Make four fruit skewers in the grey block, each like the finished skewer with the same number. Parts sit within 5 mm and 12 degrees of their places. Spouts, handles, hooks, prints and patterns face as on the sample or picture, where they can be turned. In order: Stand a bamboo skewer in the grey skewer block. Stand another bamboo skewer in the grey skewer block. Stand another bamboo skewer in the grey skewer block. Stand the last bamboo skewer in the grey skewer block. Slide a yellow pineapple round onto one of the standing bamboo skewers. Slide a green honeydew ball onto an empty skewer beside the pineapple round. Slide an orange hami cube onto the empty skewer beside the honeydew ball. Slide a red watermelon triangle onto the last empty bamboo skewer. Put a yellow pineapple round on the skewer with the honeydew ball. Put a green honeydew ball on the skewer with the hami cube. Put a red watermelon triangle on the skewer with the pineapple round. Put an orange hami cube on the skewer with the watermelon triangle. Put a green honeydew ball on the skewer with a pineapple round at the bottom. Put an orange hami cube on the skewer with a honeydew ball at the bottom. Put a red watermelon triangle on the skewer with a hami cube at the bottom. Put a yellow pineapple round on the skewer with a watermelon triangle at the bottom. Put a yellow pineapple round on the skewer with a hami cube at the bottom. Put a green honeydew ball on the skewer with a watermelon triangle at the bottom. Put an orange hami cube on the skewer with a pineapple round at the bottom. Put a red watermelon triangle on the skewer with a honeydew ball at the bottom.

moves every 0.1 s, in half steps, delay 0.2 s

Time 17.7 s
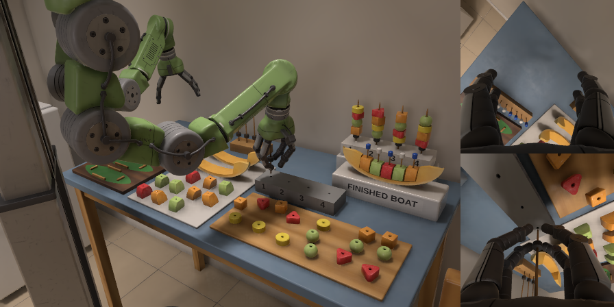C525 R519620488492597521407500463012t518487647i518514647m482514647r482486647e464581431 L441601598508598519599490508126t518574647i518426647m482426647r482574647e410576524

R500508498
R498508498m500494498
R498512498500500500500r500507497
R498516498
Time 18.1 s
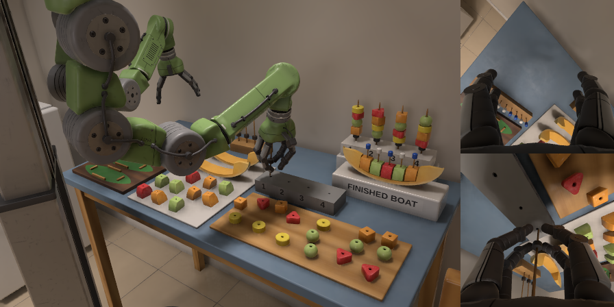C525 R519623488490597521407498463012t518487647i518514647m482514646r482485647e465581431 L441601598508598519599490508126t518574647i518426647m482426647r482574647e410576524

R498520498
R498522498m500502501r500498501
R498522498m500505502r500495502
R500516498
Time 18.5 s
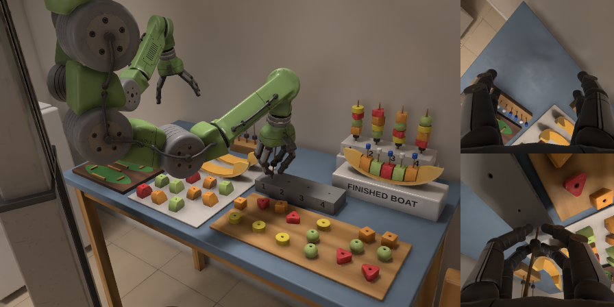C525 R519626488490597521407498463012t518487647i518514647m482509645r482492644e464583431 L441601598508598519599490508126t518574647i518426647m482426647r482574647e410576524

R498510498r500497501
hold
hold
Rt500499500
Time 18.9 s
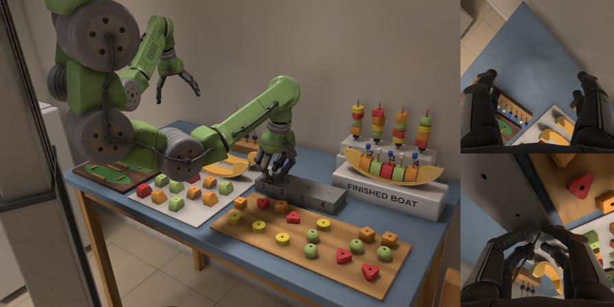C525 R519630488489597521407498463012t518487647i518514647m482513646r482487646e464584431 L441601598508598519599490508126t518574647i518426647m482426647r482574647e410576524

hold
hold
hold
Rt500498500i500501500m500502500r500498500
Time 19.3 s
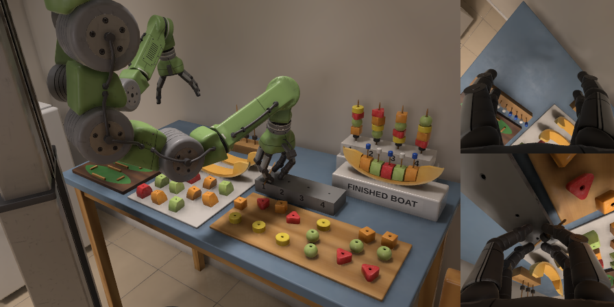C525 R519630488490597521407498463012t518486647i518514647m482514647r482487646e464584431 L441601598508598519599490508126t518574647i518426647m482426647r482574647e410576524

Rt500497500i500503500m500503500r500496500
Rm500503500
Ri500502500r500498500
hold
